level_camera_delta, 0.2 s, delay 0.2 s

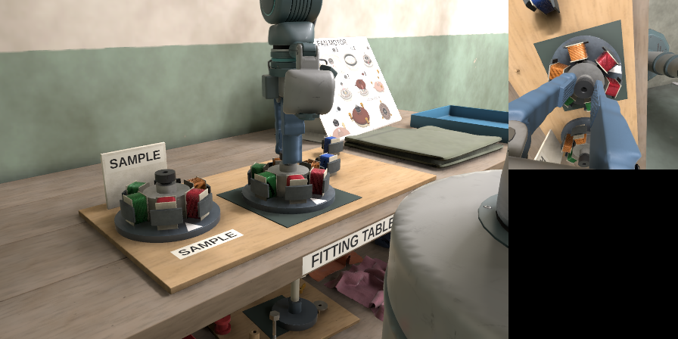R 60 202 705, 2 100 -1, 18 -1 -98, 29. Camera 292, 0 31 95, 100 1 0

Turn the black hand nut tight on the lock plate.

R486500504501610500491
